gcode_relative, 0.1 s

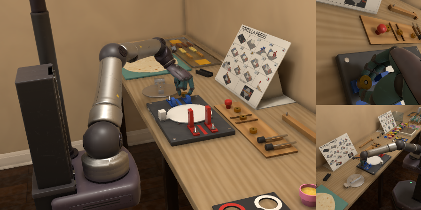R 474 485 50, 0 0 -100, 71 -71 0, 20, tips 13 28 124, 24 64 125, 7 63 125, -9 40 59, -21 40 53. Base. Camera -15 -1067 682, 21 90 -39, 96 -26 -7

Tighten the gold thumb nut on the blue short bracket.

G91 G1 X0.0 Y0.0 Z0.0 A0.3 B0.2 C9.7 S25.5
M100 (thumb) 0.3 -1.7 0.0
M100 (index) -0.6 2.3 -0.1
M100 (middle) -0.5 2.7 0.1
